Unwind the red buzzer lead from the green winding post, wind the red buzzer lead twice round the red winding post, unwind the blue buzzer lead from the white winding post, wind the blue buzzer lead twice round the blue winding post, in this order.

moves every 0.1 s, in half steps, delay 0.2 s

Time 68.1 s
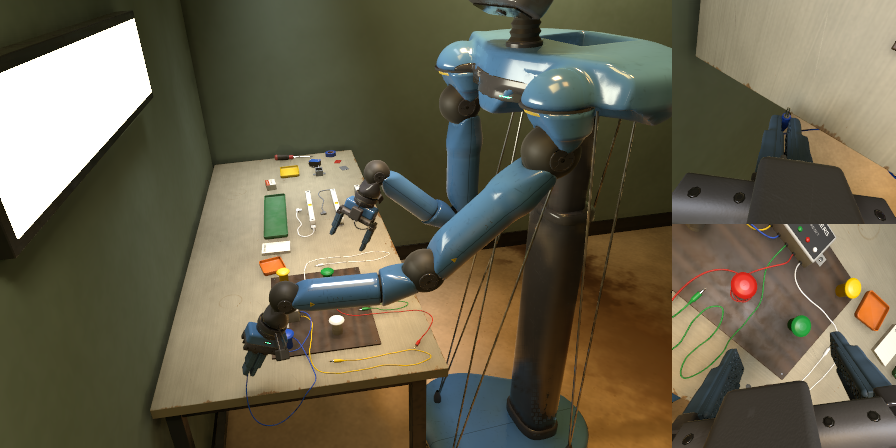C527 R497692589457590494417464543094e586685602 L432720486450587495584549522007e542659492

L499520600483542506500
L506518595483538506500
L508514588485536505500
L512512583484536503500
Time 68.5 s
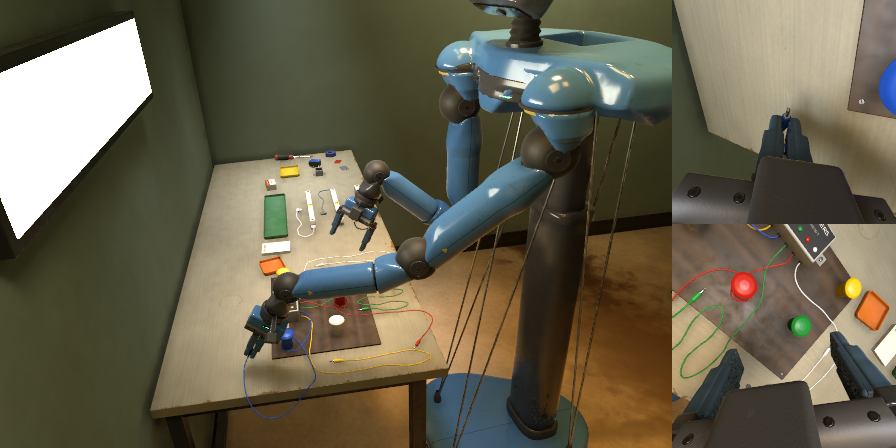C527 R497692589457590494417464543094e586685602 L430725509446584500583553485007e539656501

L518508576484532499500
L526506572483530497500
L536502566485530497500
L549498557485532495500
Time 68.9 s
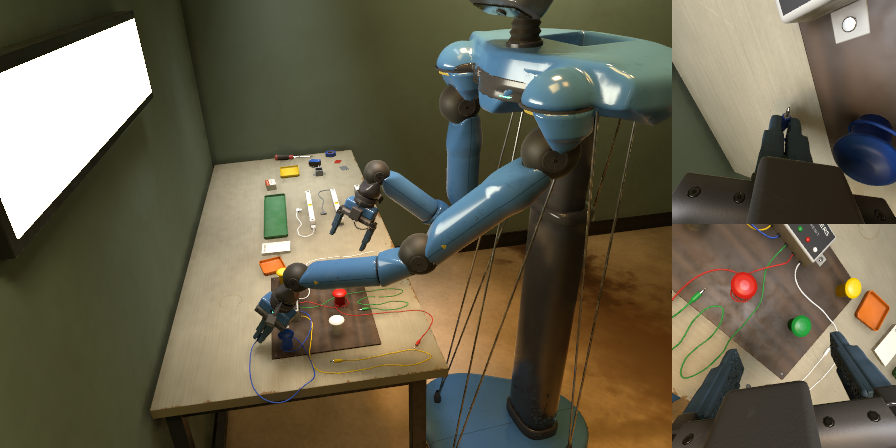C527 R497692589457590494417464543094e586685602 L434727527445584503575551458007e541658509

L560496540483532495500
L569498524483532497500
L575500505483532497500
L575500486483532497500
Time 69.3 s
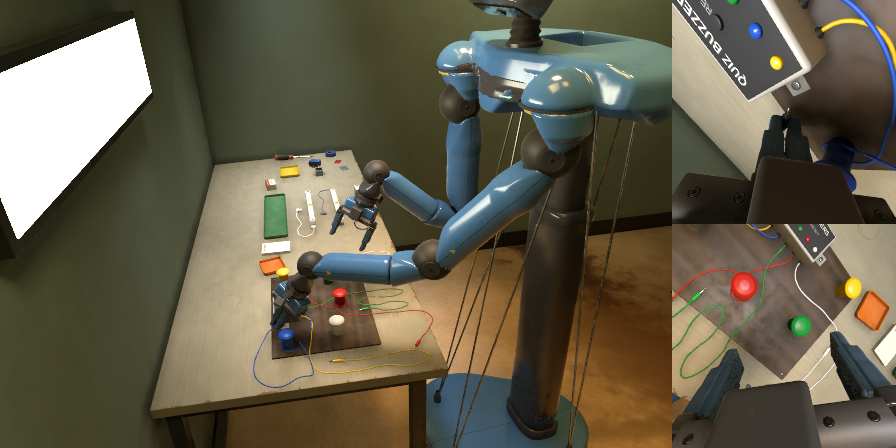C527 R497692589457590494417464543094e586685602 L446727538449586505563542435007e550665512

L567500469483534497500
L558498455483534497500
L545494441484532499500
L535492433484530501500
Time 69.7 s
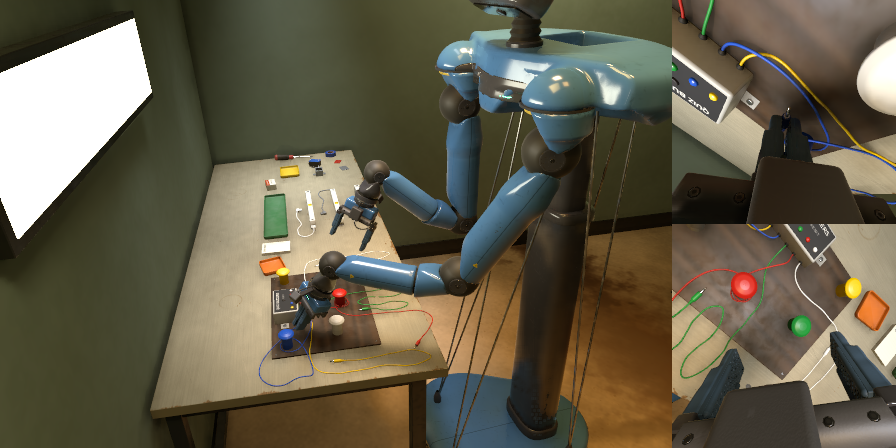C527 R497692589457590494417464543094e586685602 L461727533451587507544531416007e565675508

L530488428484528501500
L525486425485524499500
L522482420490516500500
L521478414494504499500
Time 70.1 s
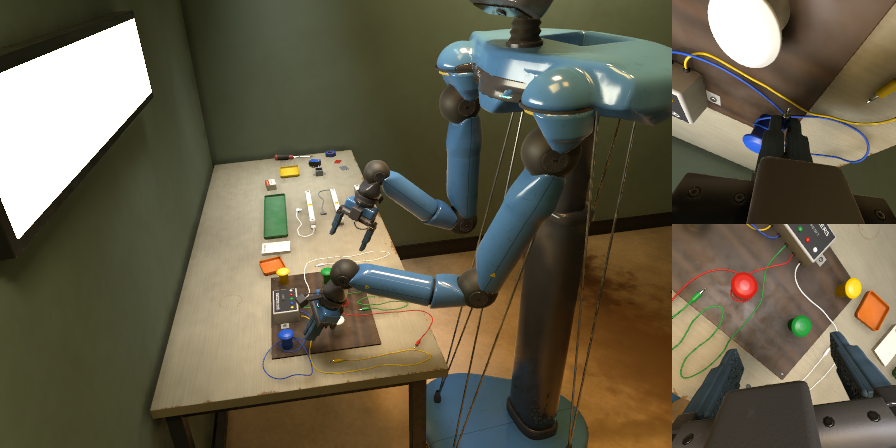C527 R497692589457590494417464543094e586685602 L469724518452587507523521405007e575680502

L519476408500492498500
L517472406504484499500
L517474404506480499500
L515476405506480499500
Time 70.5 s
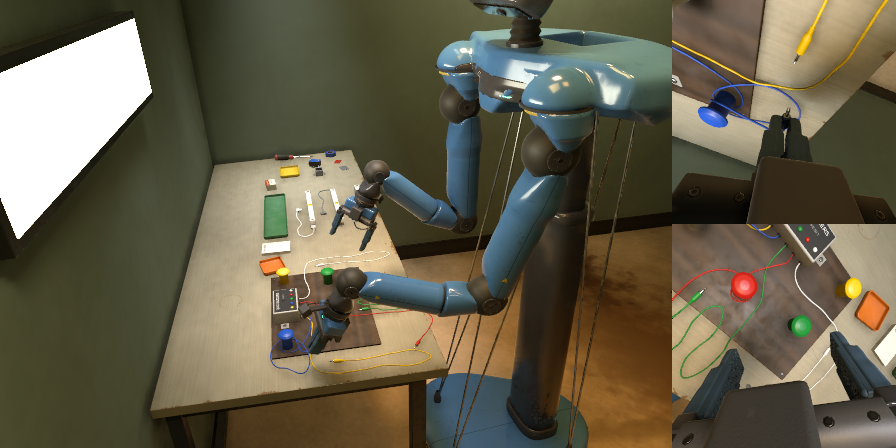C527 R497692589457590494417464543094e586685602 L473719499453588505523518404007e579681497

L515478405506480499500
L515482405506480501500
L516486403506480501500
L516488403506480499500
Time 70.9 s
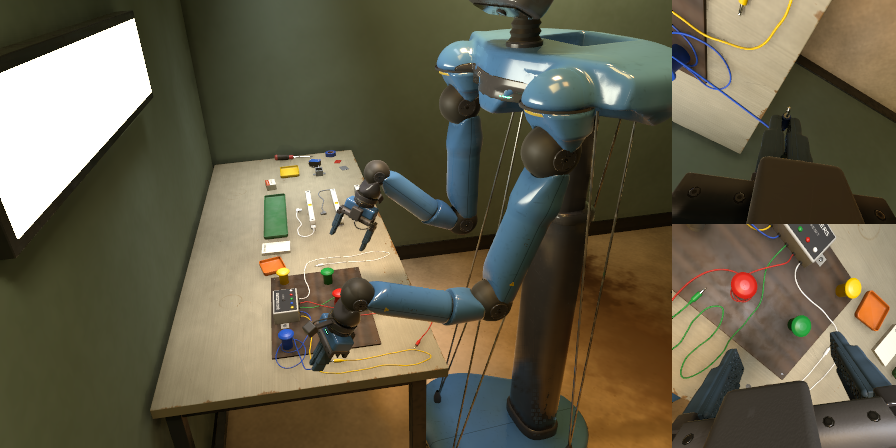C527 R497692589457590494417464543094e586685602 L476714478453588503537523410007e580682492

L515492407506480499500
L512494414506482501500
L512496422504484499500
L512498430504486499500
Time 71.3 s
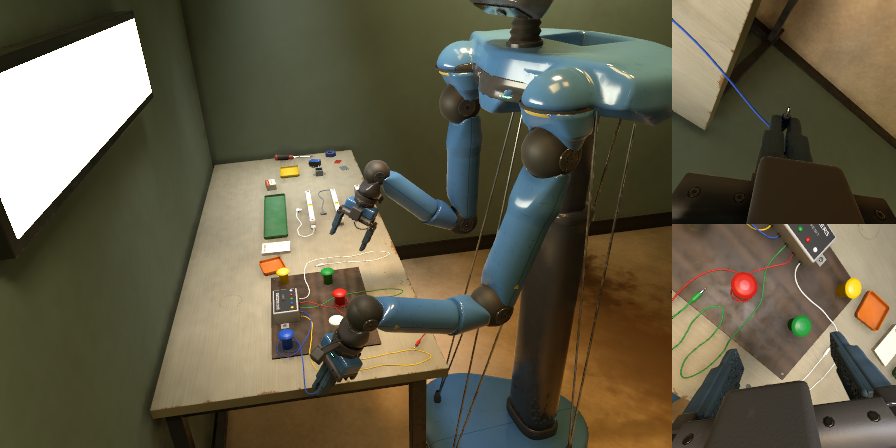C527 R497692589457590494417464543094e586685602 L479712457452588501550528418007e579681486

L510498441504488499500
L508498449504490499500
L507498458502492500500
L506500468502494502500
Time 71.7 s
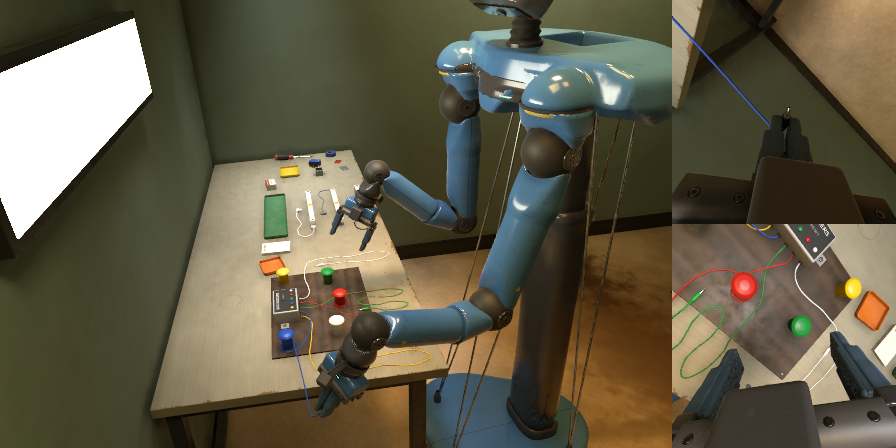C527 R497692589457590494417464543094e586685602 L481712442453588499558530424007e577679481

L505500483
hold
hold
L500500500
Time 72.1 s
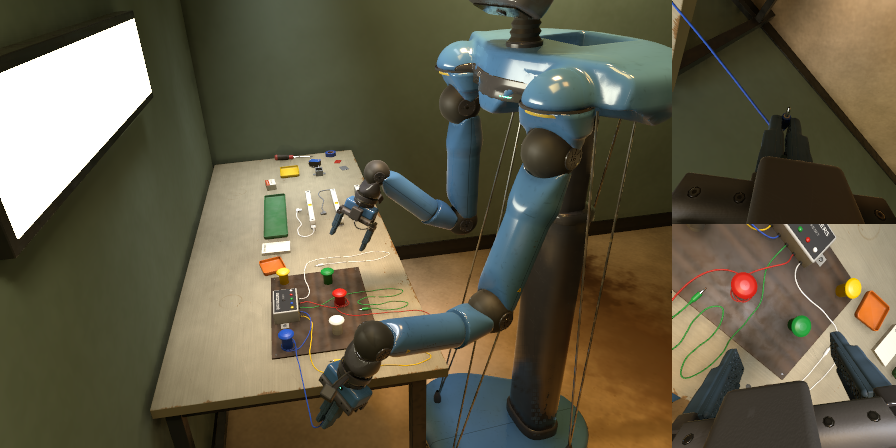C527 R497692589457590494417464543094e586685602 L482712436452588499560532427007e576678478

hold
hold
L507490486500498500500
L517482472500496498500
L526474468502494498500
